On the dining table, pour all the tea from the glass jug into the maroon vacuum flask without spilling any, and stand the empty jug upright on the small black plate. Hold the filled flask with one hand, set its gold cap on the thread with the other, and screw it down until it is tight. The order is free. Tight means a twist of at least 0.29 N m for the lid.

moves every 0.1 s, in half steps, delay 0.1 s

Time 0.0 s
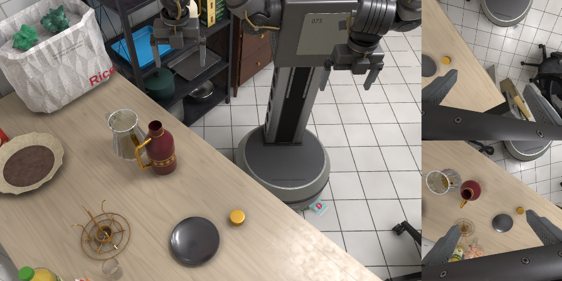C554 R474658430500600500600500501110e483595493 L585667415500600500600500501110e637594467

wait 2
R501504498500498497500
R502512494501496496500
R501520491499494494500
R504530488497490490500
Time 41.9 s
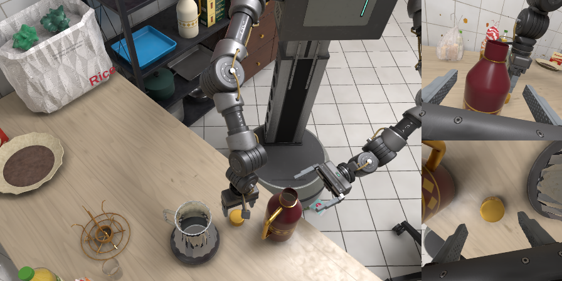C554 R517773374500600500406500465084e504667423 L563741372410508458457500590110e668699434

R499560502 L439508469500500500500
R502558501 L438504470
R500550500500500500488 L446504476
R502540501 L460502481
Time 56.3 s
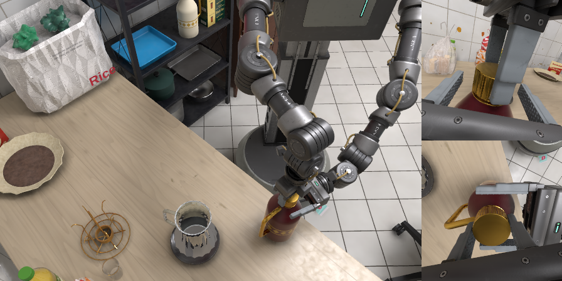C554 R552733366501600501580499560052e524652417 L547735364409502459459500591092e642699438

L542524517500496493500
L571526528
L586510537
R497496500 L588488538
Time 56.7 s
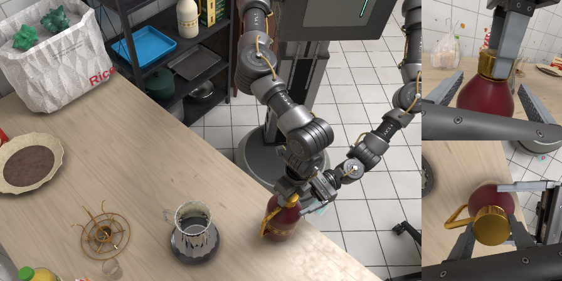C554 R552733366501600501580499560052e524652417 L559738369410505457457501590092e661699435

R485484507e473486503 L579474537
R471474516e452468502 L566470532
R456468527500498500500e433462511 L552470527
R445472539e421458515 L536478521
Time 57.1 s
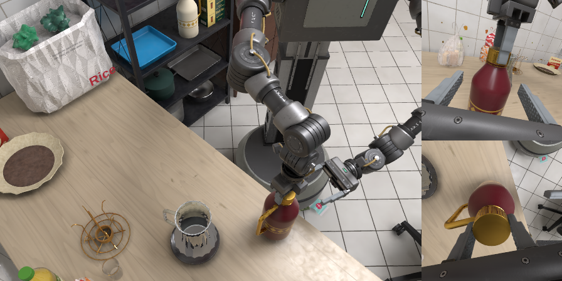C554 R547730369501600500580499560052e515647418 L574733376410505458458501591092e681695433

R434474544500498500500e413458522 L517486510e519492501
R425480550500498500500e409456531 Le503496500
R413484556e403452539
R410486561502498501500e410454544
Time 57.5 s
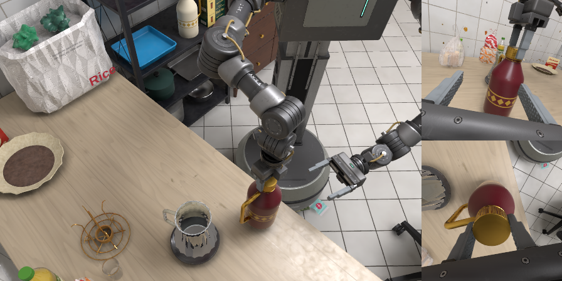C554 R532727379501600500579499561052e496638424 L576732377409505458458501591092e684693433

R409488563502496501500e411466549
R410490564e413484553
R411492562500498500500e414496559 L500498503
R409494563500496500500e417496564
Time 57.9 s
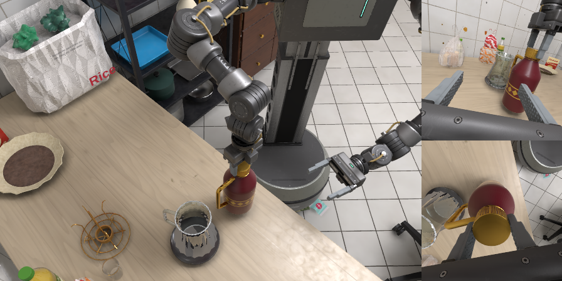C554 R510726393501600501577499563052e477635435 L576732377409505458458501591092e684693433

R407496561e421494569
R408494560499498502500
R411494559499498502500
R411492562500496500500
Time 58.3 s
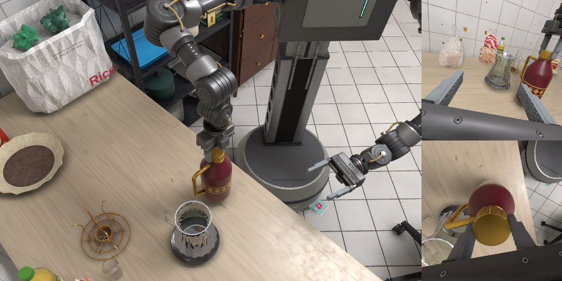C554 R493726404501600500576499565052e461635450 L576732377409505458458501591092e684693433

R411494562
R409494563502498501500
R407494561500498503500
R411494559499496502500e457508585
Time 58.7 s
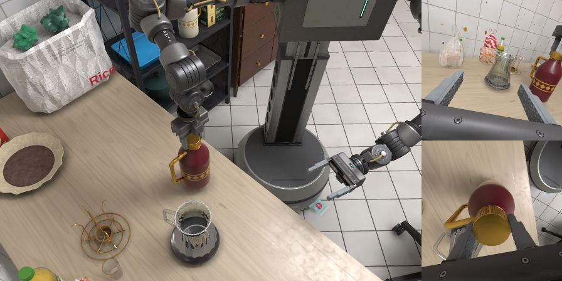C554 R474725417501600501575499567052e449637468 L575732377409505458458501591092e684693433

R415498560e463508582
R422500555500498500500
R428504549
R439506540500498503500
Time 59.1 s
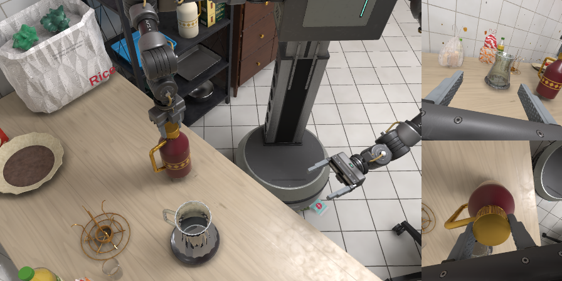C554 R457727428501600501573498568052e443639483 L576732377409505458458501591092e684693433

R450508533499498502500
R461510527
R472512522
R483508513
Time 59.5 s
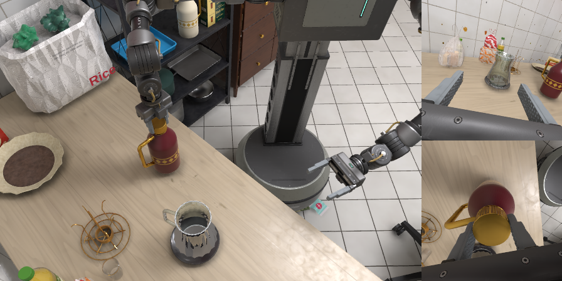C554 R447731435501600501573499568052e441642490 L576732377409505458458501591092e684693433

R494502505
hold
hold
hold
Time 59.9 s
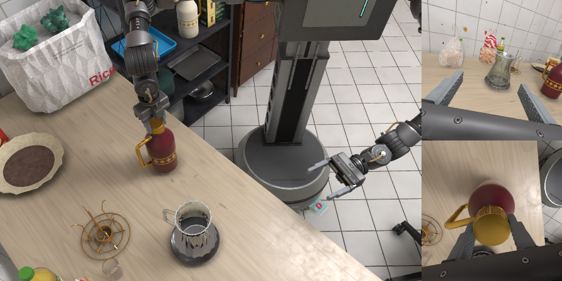C554 R447731435501600501573499568052e441642491 L576732377409505458458501591092e684693433

hold
hold
R503492502
R505490503
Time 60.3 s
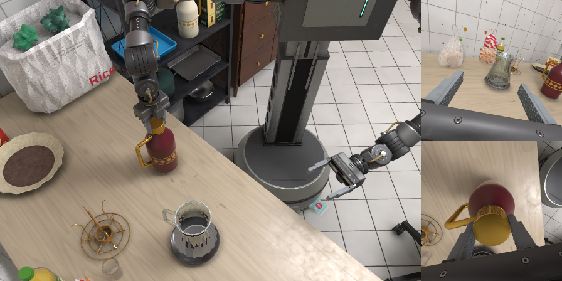C554 R447731435501600501573499568052e440642491 L575732377409505458458501591092e684693433

L503498502
hold
hold
hold
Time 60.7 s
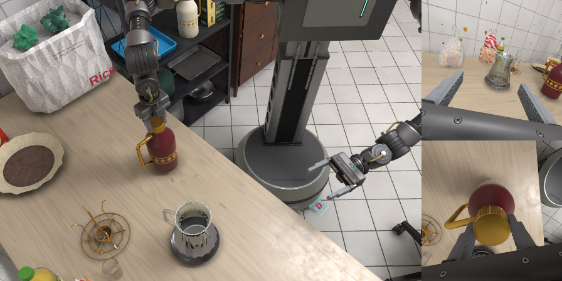C554 R447731435501600501573499568052e440642491 L576732377409505458458501591092e684693433

hold
R502498501
R502502501
R502504501
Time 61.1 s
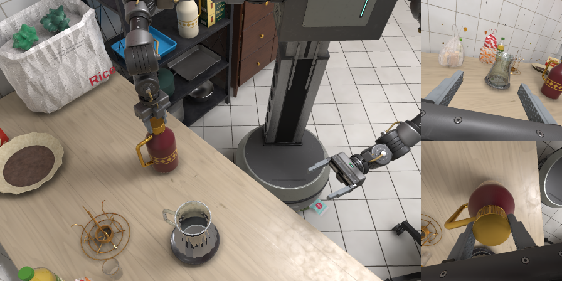C554 R447732435501600501573499568052e440643491 L576732377409505458458501591092e684693433

R502504501
R502504501
R502502501
R502494501
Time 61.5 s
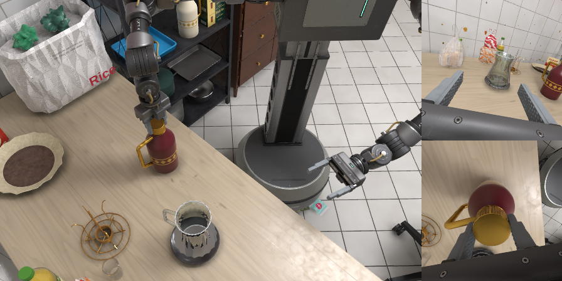C554 R447733435501600500573499568052e440643491 L576731377409504458458501591092e684693433

hold
hold
hold
hold
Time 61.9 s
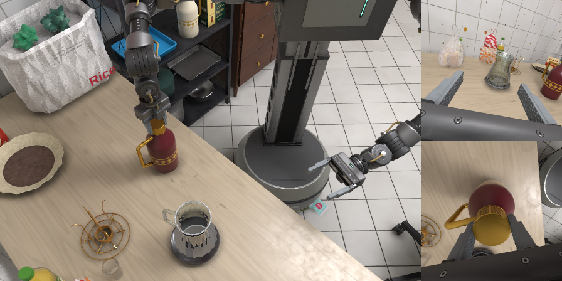C554 R447733435501600501573499568052e440643491 L576732377409505458458501591092e684693433

hold
R502498501500500500536
hold
hold
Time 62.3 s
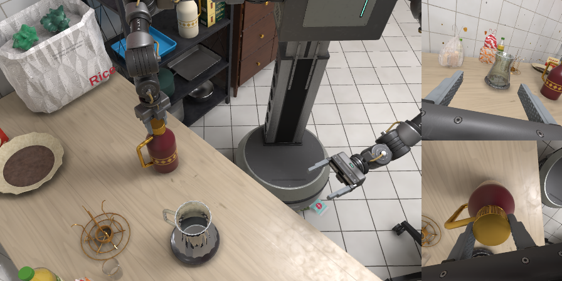C554 R447733435501600501573499568059e441643491 L576732377409505458458501591092e684693433

R500498500
hold
hold
R500488500
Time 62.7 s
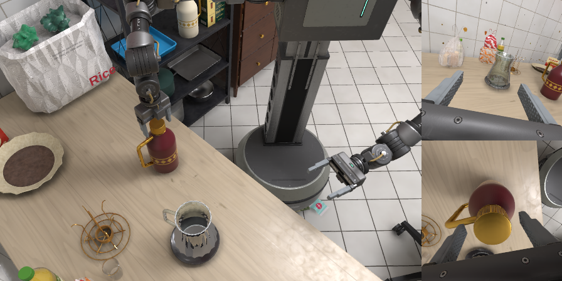C554 R447732435501600501573499568088e441643491 L576732377409505458458501591092e684693433

R502464501
R508444496
R520440490
R533440482e506468482 Le498500499
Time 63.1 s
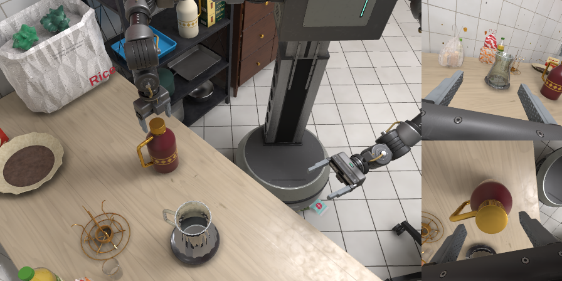C554 R449723434501600500573499568088e440641491 L576731377409504458458501591092e684693433

R543448474e509458470
R549454469e513458460
R549466473e514462463
R541472477e512472469
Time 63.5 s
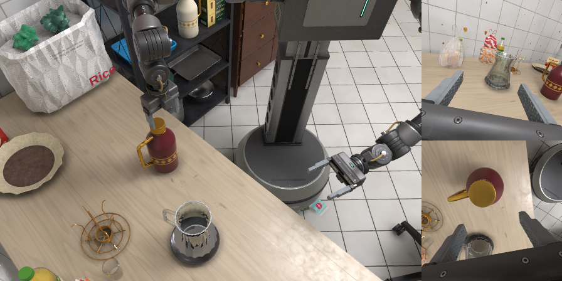C554 R459713429501600501573499568088e443633485 L576732377409504458458501591092e684693433

R522484486
R508494496
hold
hold
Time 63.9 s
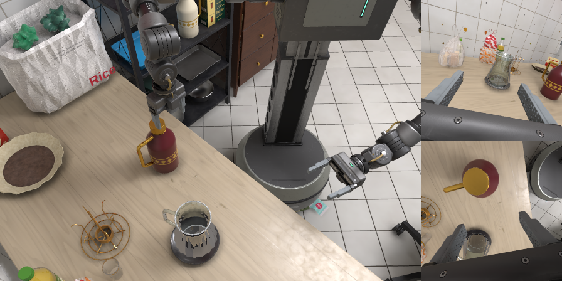C554 R461711427501600501573499568088e444631482 L576732377409505458458501591092e684693433

hold
hold
hold
hold
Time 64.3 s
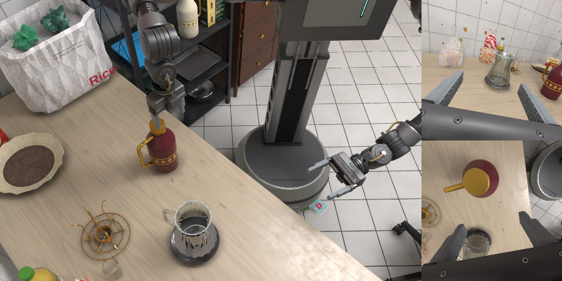C554 R461711427501600501573499568088e444631482 L576732377409504458458501591092e684693433

R498502499
hold
hold
hold
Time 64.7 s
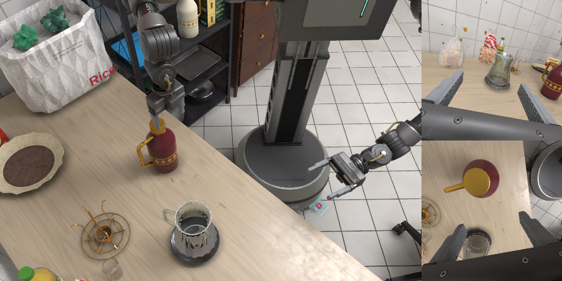C554 R461712427501600501573499568088e444631482 L576732377409505458458501591092e684693433

hold
R502498501
hold
hold
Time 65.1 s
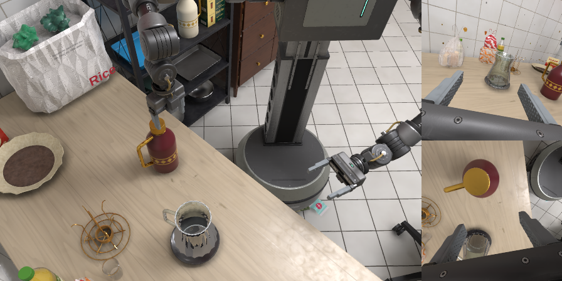C554 R461711427501600501573499568088e444631482 L576732377409505458458501591092e684693433

hold
hold
R500500500
hold
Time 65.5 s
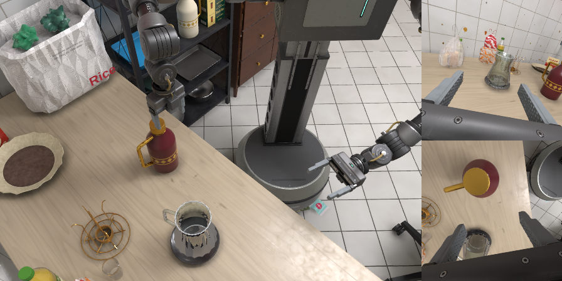C554 R461711427501600501573499568088e444631482 L576732377409505458458501591092e684693433

hold
hold
hold
hold
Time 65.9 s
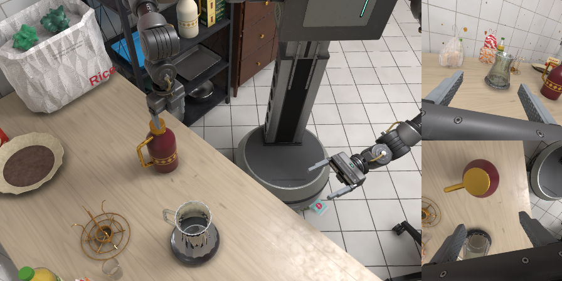C554 R461712427501600501573499568088e444631482 L576732377409505458458501591092e684693433

done
